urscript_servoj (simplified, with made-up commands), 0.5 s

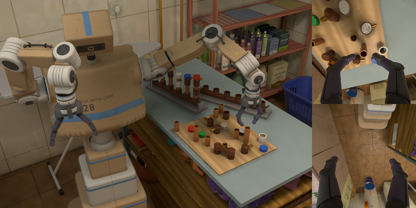R joints 149 3 -121 77 -84 60 61, 384 -144 1116, 0 0 -100, 0 100 0, 126, tips 0 -74 146, 0 74 147. L joints -22 124 -3 82 -63 35 0, 313 616 921, -1 0 -100, 12 99 0, 41, tips 0 29 146, 0 -29 146. Torso joints 424. Base. Camera 1363 -180 1826, -80 28 -53, 35 94 -4
right: servoj([2.6045, 0.0555, -2.1072, 1.3473, -1.4697, 1.0477, 1.0582])
right: rq_move(0)
right: set_thumb([0.000, -0.074, 0.146])
right: set_index([0.000, 0.074, 0.147])
left: servoj([-0.3760, 2.1687, -0.0555, 1.4308, -1.1049, 0.6067, 0.0001])
left: rq_move(171)
left: set_thumb([0.000, 0.029, 0.146])
left: set_index([0.000, -0.029, 0.146])
set_torso([0.424])
set_base([0.000, 0.000, 0.0000])

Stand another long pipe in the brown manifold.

right: servoj([2.6042, 0.0554, -2.1078, 1.3466, -1.4697, 1.0486, 1.0574])
left: servoj([-0.4031, 2.1504, -0.0392, 1.4365, -1.0805, 0.5844, 0.0201])
left: rq_move(176)
left: set_thumb([0.000, 0.027, 0.146])
left: set_index([0.000, -0.027, 0.146])
set_base([0.000, 0.000, -0.0005])
